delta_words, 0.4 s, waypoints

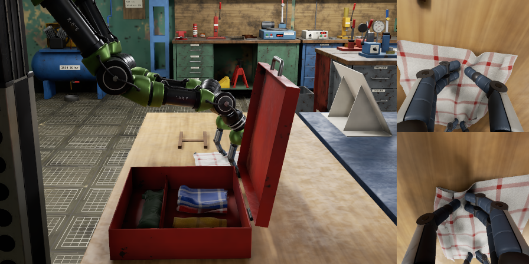R 144 527 1444, 1 100 0, -99 1 -10, 6, tips 0 -13 145, 12 12 146, -12 9 147. L 107 528 1637, 0 100 0, 99 0 17, 8, tips 0 11 146, 12 -13 146, -12 -14 147. Base. Camera 545, 0 27 96, 100 0 0

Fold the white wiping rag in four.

R left 1 down 4 tipleft 1 close 6t500506501i500493500m500491500 L down 4 away 1 tipaway 0 close 8t500492500i500507500m500502500 B500500500
